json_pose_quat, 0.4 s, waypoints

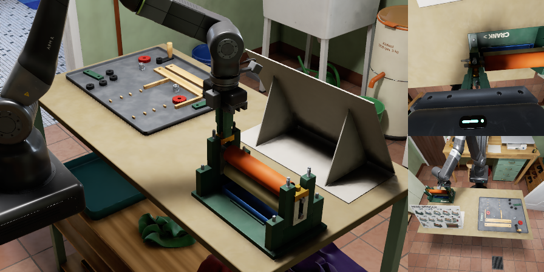R 467 -310 170, -1 0 -100, 2 -100 0, 13. Base. Camera -288 -1275 890, 50 70 -51, 81 -59 -1
{"arm": {"position": [0.467, -0.310, 0.170], "rotation": [0.001, 1.000, 0.010, -0.003], "gripper": 0.013}, "base": [0.000, 0.000, 0.000]}

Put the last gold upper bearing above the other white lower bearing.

{"arm": {"position": [0.466, -0.310, 0.150], "rotation": [0.002, 1.000, 0.010, -0.003], "gripper": 0.000}}
